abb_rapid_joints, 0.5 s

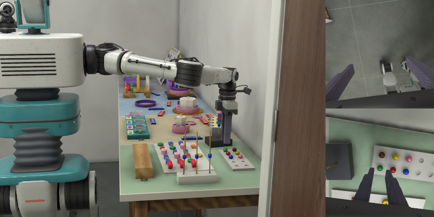R joints 99 126 -105 86 -95 82 -128, 104 -704 64, 0 0 -100, -100 1 0, 28. L joints 120 42 -95 105 -65 98 -115, 406 172 312, 0 0 -100, 0 -100 0, 128. Torso joints 374. Base. Camera -1308 -262 556, 96 -13 -24, -13 -99 0
T_ROB_R: MoveAbsJ [99.1,126.1,-105.2,86.1,-94.6,81.9,-128.3], vmax, fine, tool0;
T_ROB_R: g_MoveTo 27.8;
T_ROB_L: MoveAbsJ [119.6,41.6,-94.8,105.5,-64.6,98.3,-115.0], vmax, fine, tool0;
T_ROB_L: g_MoveTo 128.0;
Set_torso [374.0];
Set_base [0.0,0.0,0.0];

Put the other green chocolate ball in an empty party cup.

T_ROB_R: MoveAbsJ [99.4,125.8,-107.6,85.3,-94.9,79.7,-128.5], vmax, fine, tool0;
T_ROB_L: MoveAbsJ [119.6,41.5,-94.8,105.4,-64.6,98.3,-115.0], vmax, fine, tool0;
Set_base [0.2,0.0,0.0];
